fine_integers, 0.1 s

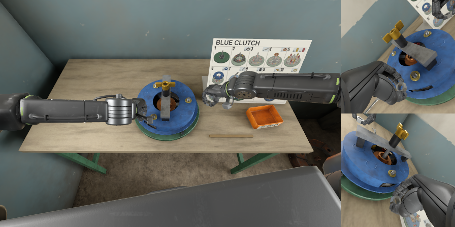R 474 -238 927, -1 0 -100, 82 58 0, 15, tips 13 24 104, 20 50 105, 5 53 105, -8 35 48, -18 34 44. L 440 51 950, -1 0 -100, -96 27 1, 16, tips 12 -22 104, 20 -51 105, 6 -52 105, -8 -35 47, -18 -35 43. Base. Camera 122 -12 1458, 52 -8 -85, -16 -99 0
47364,-23793,92708,-14433,-27819,-19,1522,1278,2405,10422,1983,5046,10506,544,5329,10504,-807,3482,4772,-1798,3419,4358,43953,5126,95046,18941,-24918,-51,1644,1227,-2218,10427,2011,-5093,10503,550,-5151,10550,-805,-3477,4719,-1798,-3457,4292,0,0,0

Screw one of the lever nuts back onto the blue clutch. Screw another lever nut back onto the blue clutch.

49749,-18765,95319,-13605,-28308,-61,59,1368,3666,10048,1873,4435,10325,512,4604,10216,-812,3494,4744,-1770,3423,4359,44588,1830,96478,20974,-23305,41,158,1354,-3590,10043,1900,-4531,10310,466,-4480,10320,-886,-3540,4659,-1794,-3546,4301,3,26,0
